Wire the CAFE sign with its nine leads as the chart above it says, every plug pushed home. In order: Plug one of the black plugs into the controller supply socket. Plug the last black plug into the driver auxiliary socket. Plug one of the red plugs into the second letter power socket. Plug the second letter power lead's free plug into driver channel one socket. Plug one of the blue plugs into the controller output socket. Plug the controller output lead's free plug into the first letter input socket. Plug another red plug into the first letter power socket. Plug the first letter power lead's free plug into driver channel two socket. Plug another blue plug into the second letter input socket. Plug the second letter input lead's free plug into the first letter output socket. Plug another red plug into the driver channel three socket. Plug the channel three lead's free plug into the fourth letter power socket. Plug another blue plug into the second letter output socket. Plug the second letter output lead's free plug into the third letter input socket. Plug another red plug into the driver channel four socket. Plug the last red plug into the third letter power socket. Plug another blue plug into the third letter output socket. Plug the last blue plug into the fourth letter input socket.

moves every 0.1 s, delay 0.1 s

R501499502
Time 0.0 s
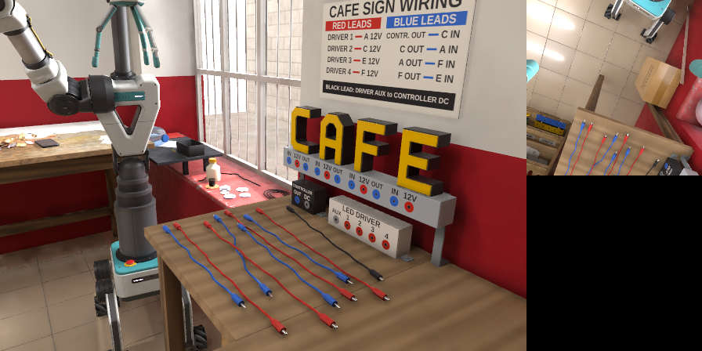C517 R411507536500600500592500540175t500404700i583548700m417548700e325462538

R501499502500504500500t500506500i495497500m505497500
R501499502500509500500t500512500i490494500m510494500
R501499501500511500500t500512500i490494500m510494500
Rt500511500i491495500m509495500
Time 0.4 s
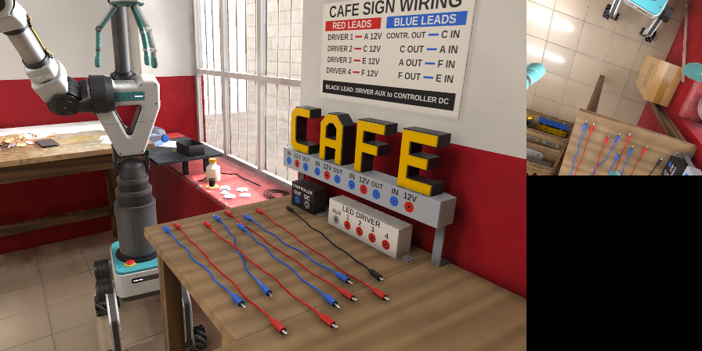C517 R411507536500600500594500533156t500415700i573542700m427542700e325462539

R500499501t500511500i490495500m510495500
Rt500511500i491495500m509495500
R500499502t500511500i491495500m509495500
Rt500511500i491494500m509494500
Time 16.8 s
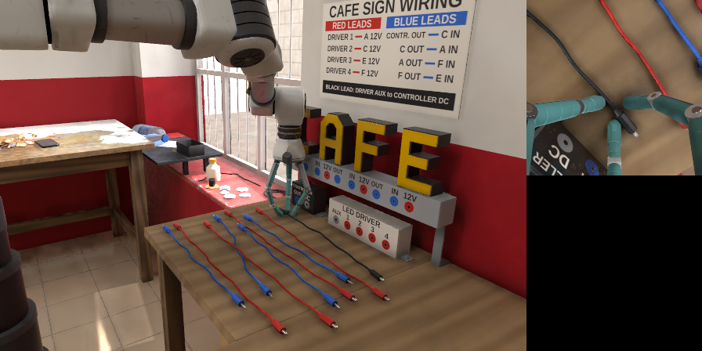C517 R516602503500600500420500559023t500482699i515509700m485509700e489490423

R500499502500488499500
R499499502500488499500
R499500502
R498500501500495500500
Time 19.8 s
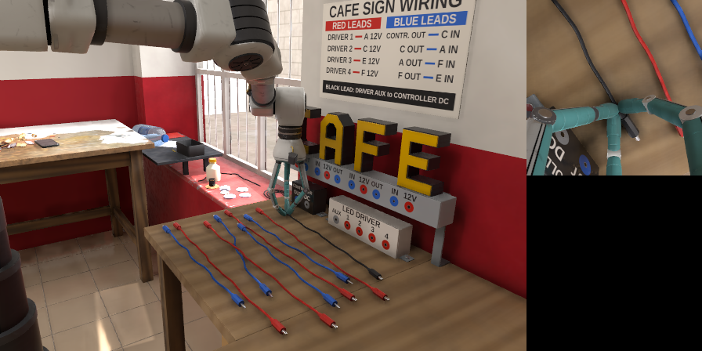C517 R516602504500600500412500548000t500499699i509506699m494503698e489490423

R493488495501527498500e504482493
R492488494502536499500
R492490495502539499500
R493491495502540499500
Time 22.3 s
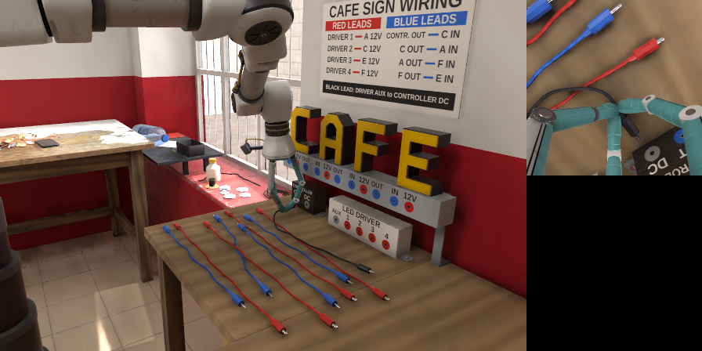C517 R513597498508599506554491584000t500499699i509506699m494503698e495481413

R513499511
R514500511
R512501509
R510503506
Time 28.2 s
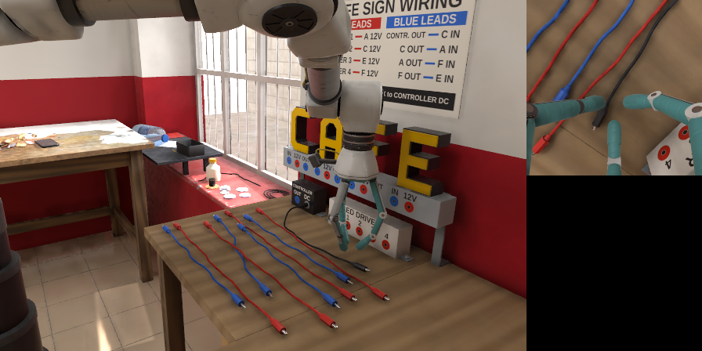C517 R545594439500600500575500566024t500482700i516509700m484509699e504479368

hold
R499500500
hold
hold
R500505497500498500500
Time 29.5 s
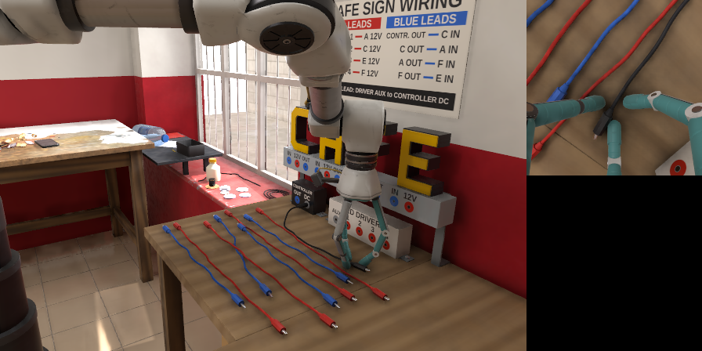C517 R546602438500600500572500569023t500482700i516509700m484509699e504483369

Ri500501500
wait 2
Rt500505500i496498500m504498500
hold
Rt500505500i496498500m504498500
Rt500505500i496498500m504497500
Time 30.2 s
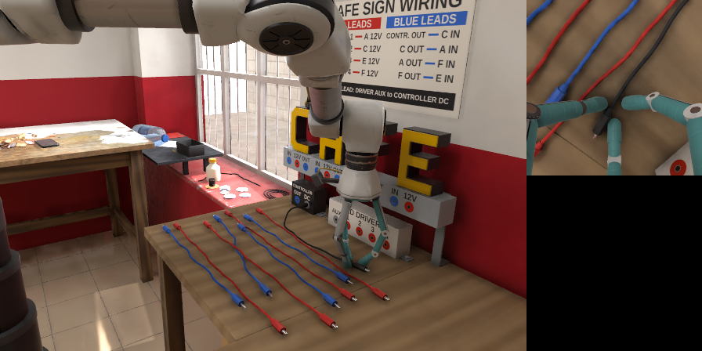C517 R546602438500600500572500569016t500486700i513507699m488508699e504483369

Rt500505500i496498500m504497500
Rt500501500i496498500m500499500
Ri496498500
Ri495497500
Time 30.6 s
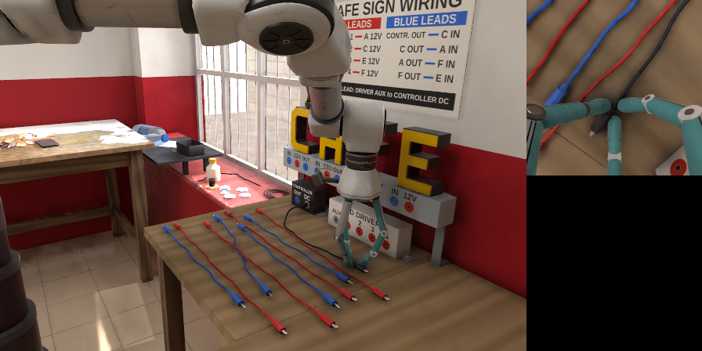C517 R547602438500600500572500569011t500489700i509505700m489507700e504483369

Ri495497500
Ri495497500
Ri495497500
Ri495497500
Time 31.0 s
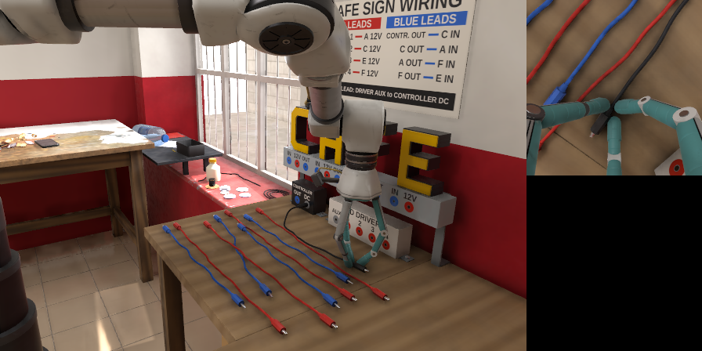C517 R546602438500600500572500569009t500487700i505503700m488507700e504483369

Ri494496500
Rt500505498i494497497m505497498
Rt500513496i486492493m514492495
Rt500519492i478487487m522487490
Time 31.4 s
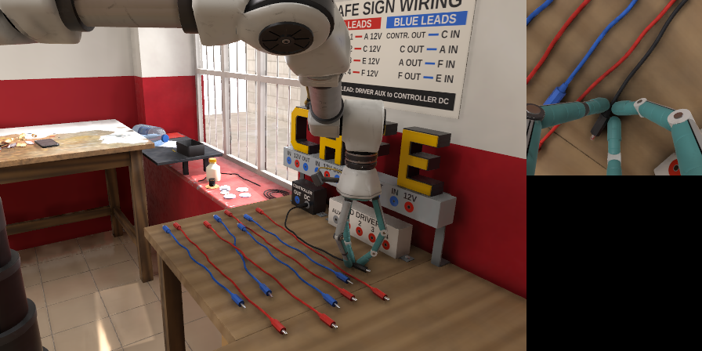C517 R546602438500600500572500569006t500488700i503502700m489507699e504483369

Rt500520492i476485487m521487490
hold
Rt500517494i478486489m516490493
Rt500519493i476485487m518489491
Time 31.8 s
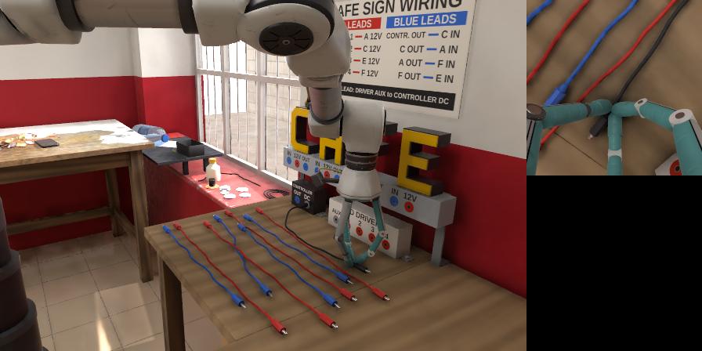C517 R546602438500600500572500569000t500490699i502502699m495504697e504483369

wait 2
R498494501
R496487503500498500500
R489477511500490499500t500516494i479487489m515491493e500488501
R482470519501480498500t500513495i483489491m511493495e500483503
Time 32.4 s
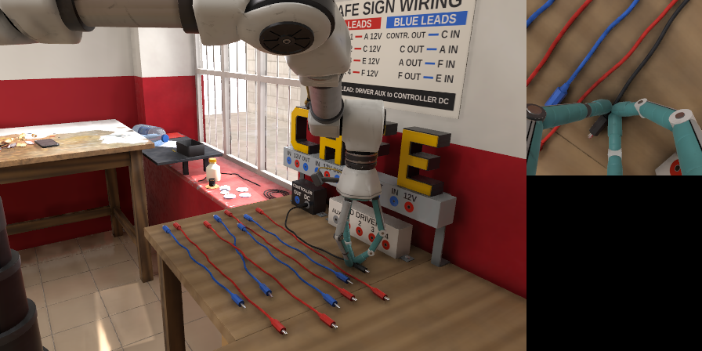C517 R546601438500600500572500569000t500490699i502502699m495504697e504483369

R476472526501470498500
R476479527501464497500
R476487527500461497500
R478492526500460497500
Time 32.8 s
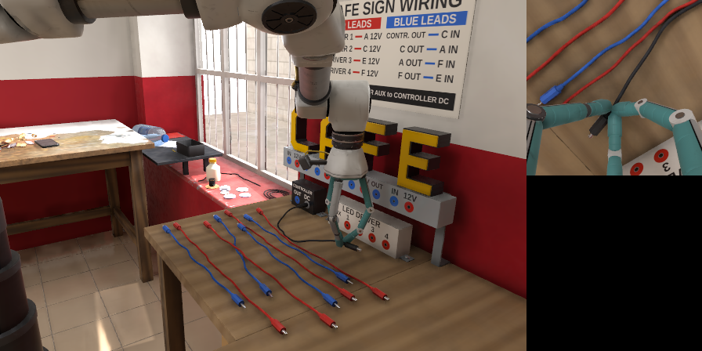C517 R540592446502600502545498589000t500490699i502502699m495504697e504477370

R479494526500460497500e500498513
R480497525500461497500e500500515
R481499525500461497500e500500517
R481500527500461496500
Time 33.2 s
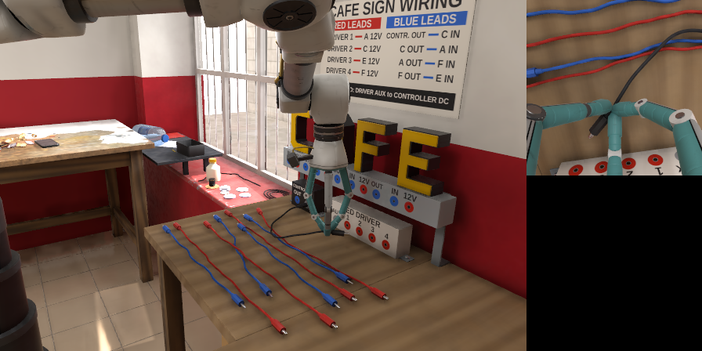C517 R533591454505600503501497600000t500490699i502502699m495504697e504476375

R482502529499460496500
R483504530499461496500
R485507531499465496500e498506525
R489510530499470496500
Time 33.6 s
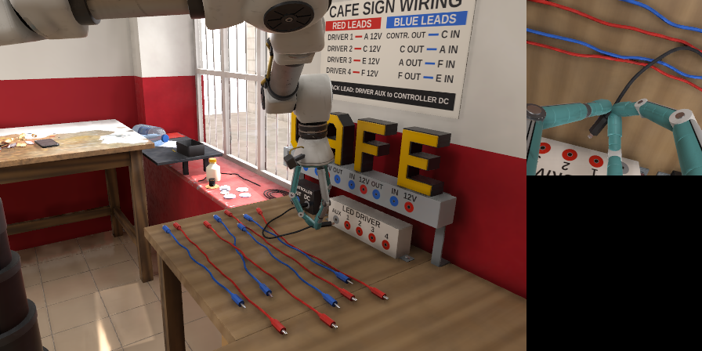C517 R528592464507600505457499590000t500490699i502502699m495504697e504478382

R495511526499479497500
R499512522500488498500
R503509515500495499500
R503507509
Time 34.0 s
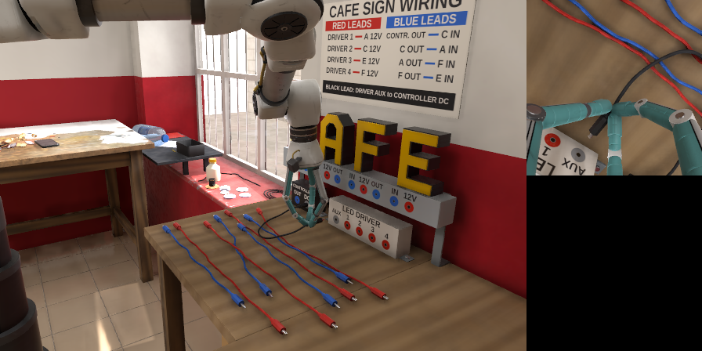C517 R527596473509599506438501578000t500490699i502502699m495504697e503481389

hold
hold
R499499500
hold
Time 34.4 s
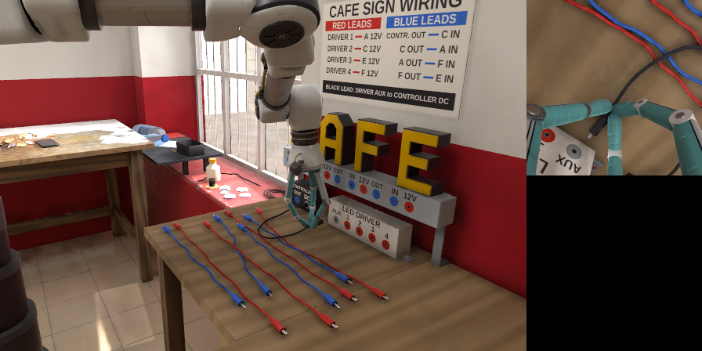C517 R528597474509599506437501578000t500490699i502502699m495504697e502482391

hold
R504499503
R510499506
R515499508500500501500
R516499509
R513500508
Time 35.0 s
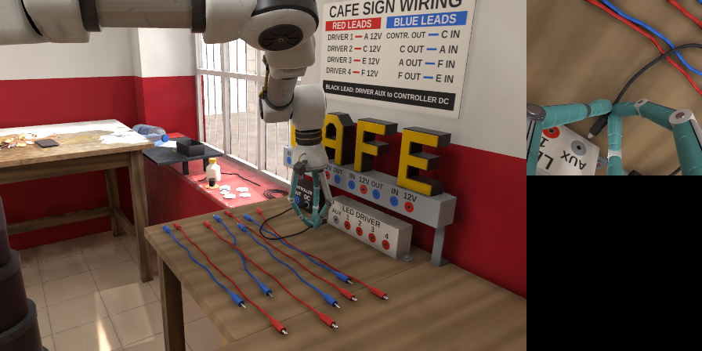C517 R531598476508599506437501578000t500490699i502502699m495504697e502483393

R509502507
R506503506
R504502506500500499500
R503500504501500498500
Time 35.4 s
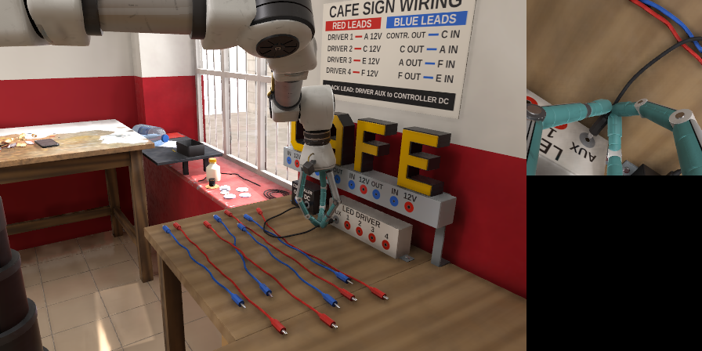C517 R535599478508600506437501578000t500490699i502502699m495504697e501486396

R502498503502500497500
R502496502503500496500
R503494502503500496500t500514495i482488491m513492495
R503495502t500516494i479487489m515490493e501497499
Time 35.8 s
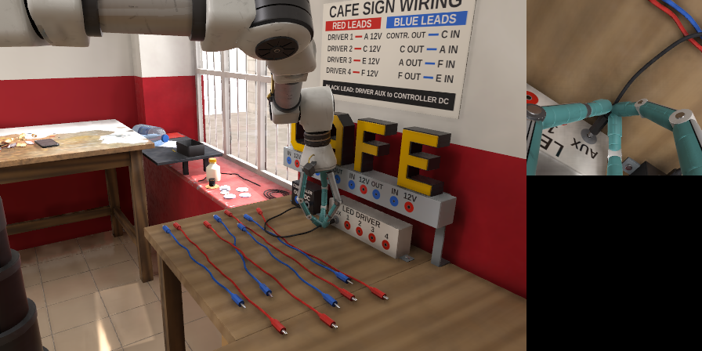C517 R536599479511599507437501578000t500490699i502502699m495504697e501485395

Rt500518493i477486488m517489492
Rt500519493i476485487m519488491
hold
hold
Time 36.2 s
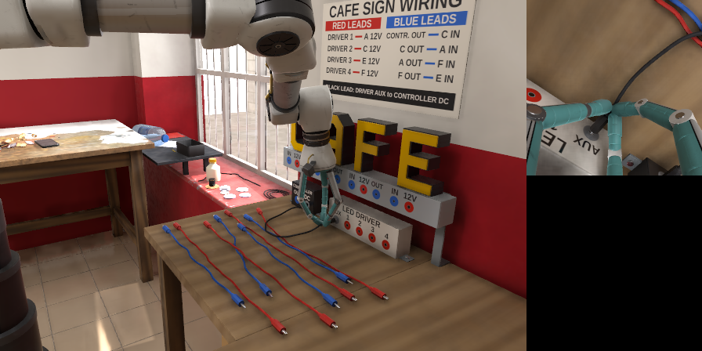C517 R536598479512599508437501578000t500491699i502502699m495504697e501484395

R503496502502500497500t500523490i471482483m523486488
R504496503503500495500t500533484i459475472m535479478
R506496504504500493500t500535482i457474470m537478476
R508496505504500493500
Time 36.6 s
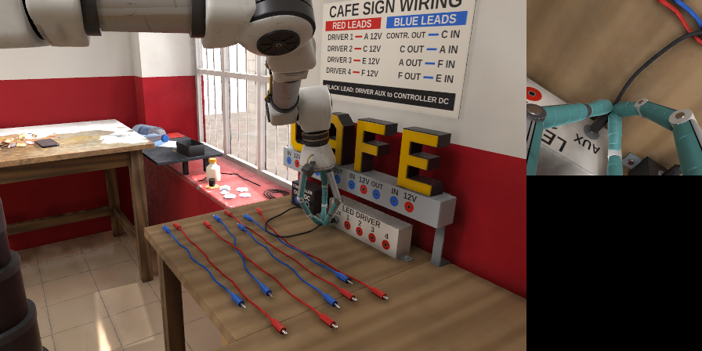C517 R536598479514598510437501578000t500491699i502502699m496503696e502484393

R509497506504500493500
R510497506504501493500t500534483m534478478
R508498505
R508496505503500496500
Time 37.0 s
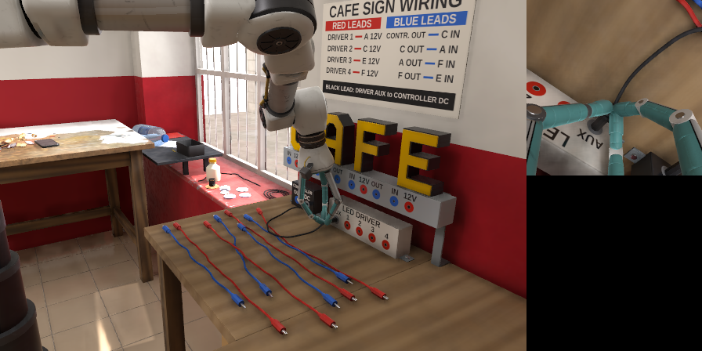C517 R537598480521597513438503578000t500491698i502502699m498503696e502484392

hold
hold
hold
R502496502t500534483i457474471
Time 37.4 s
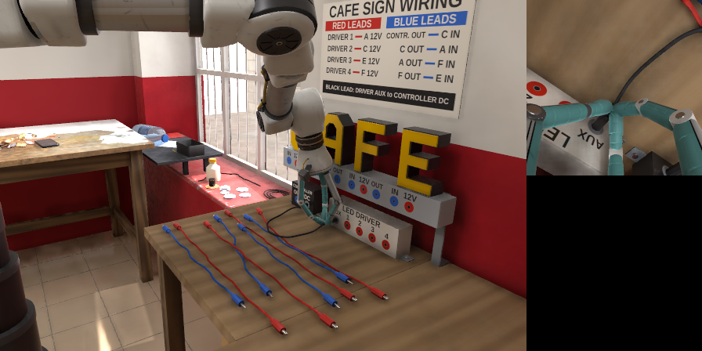C517 R538598480522597514437503578000t500491698i502502699m498503696e502484391

R497495499501500499500t500525489i469481481m524484487
R495495497500500500500t500506497i493495494m504496498
R493493496498500503500t500493501i511506500m489505504e500494500
R489491493495500507500t500491501i514507500m486506504e499493505
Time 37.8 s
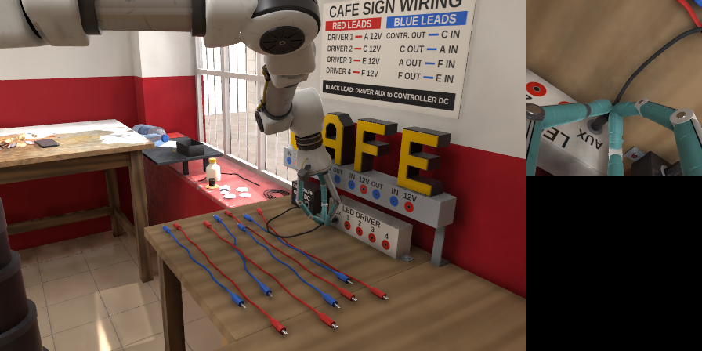C517 R537597479521597514437502578001t500489698i504504698m496503696e503483390

R485489491492500512500t500490501i516507501m487506503e498494509
R487492493493500511500t500496501i507503501m495503501e498497509
Rt500500501i501500500
Rt500502500i498499500
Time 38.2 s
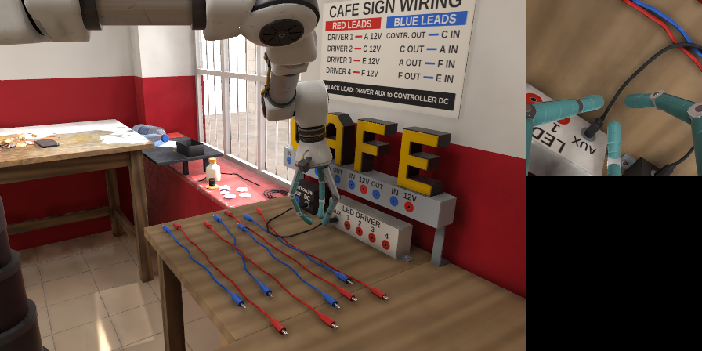C517 R533595477510599507437501578026t500481700i517510699m484510700e502481392

hold
R498498500
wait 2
R490493498499497500500
R482487497499492500500
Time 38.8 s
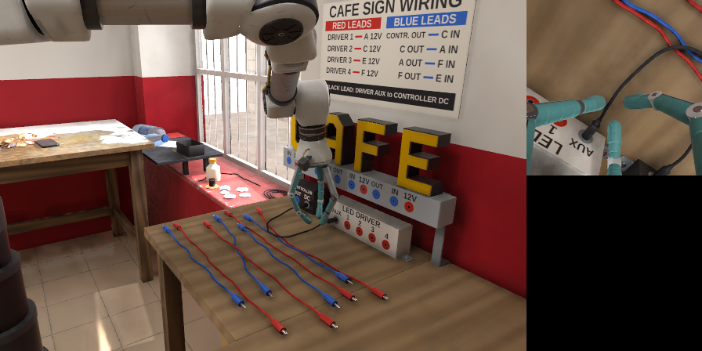C517 R532595477510599507437501578024t500482700i516509699m484510700e502481392

R471480502497481500500
R465478509496471500500
R463480517495462500500
R466484521495459500500e495491519
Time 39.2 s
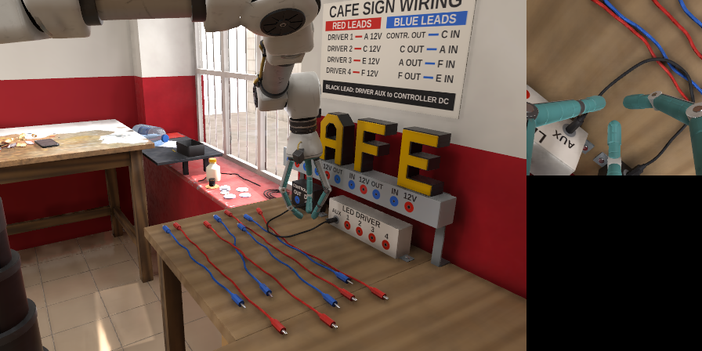C517 R524589477508599506422503562024t500482700i516509699m484510700e502477392

R470488523495457501500e494494523
R472491523495457501500e493496525
R473494525495457501500
R474496527496457501500
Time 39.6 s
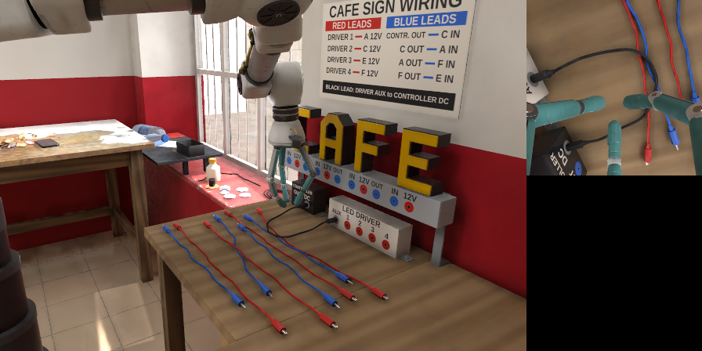C517 R514586485505600503402505518024t500482700i516509699m484510700e499475400

R474499529496457502500
R474504529497458502500
R476510528497462502500e489517529
R479516526498467502500e488517528
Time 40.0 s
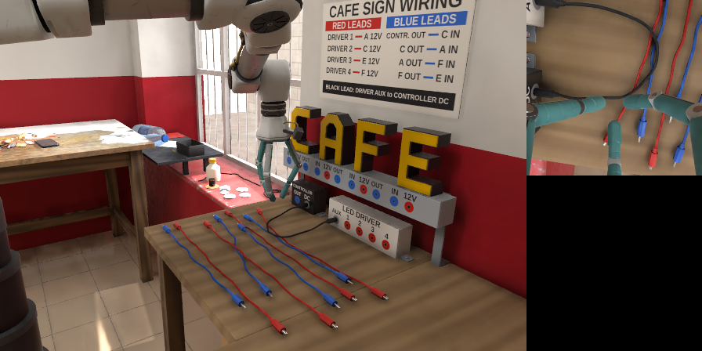C517 R505586494502600501405502470024t500482700i516509699m484510700e496479410

R484520520499477501500e490518523
R489521513500486501500e493518517
R493518506500493500500e496515509
R497512503e497509505
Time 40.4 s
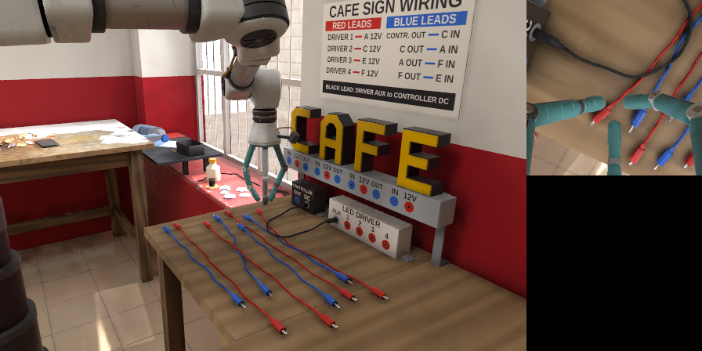C517 R500593500500600499416500446024t500482700i516509699m484510700e493484416

R498506501
hold
hold
hold
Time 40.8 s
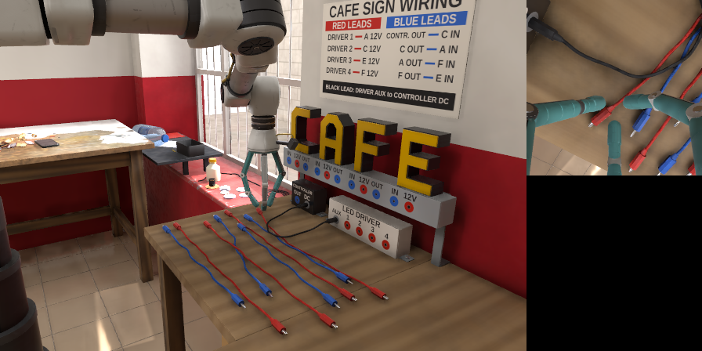C517 R500595501500600500417500444024t500482700i516509699m484510700e493485417

hold
R497499501500506500500
R495500502500512500500
R493502503500520501500
R493504503500523501500
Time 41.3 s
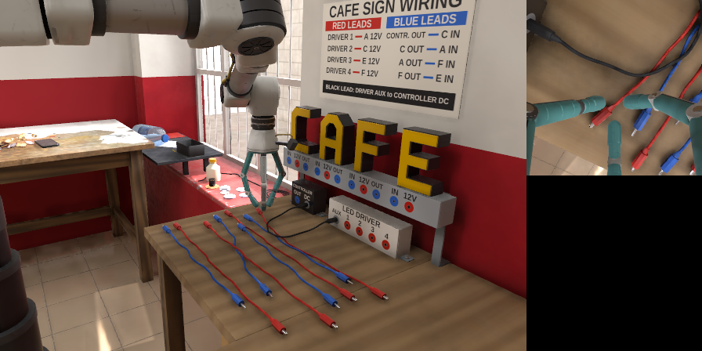C517 R499596501500600500413500451024t500482700i516509699m484510700e493485417

R494505502500520501500
R496506501500513500500
R497507500500507500500
R498509500
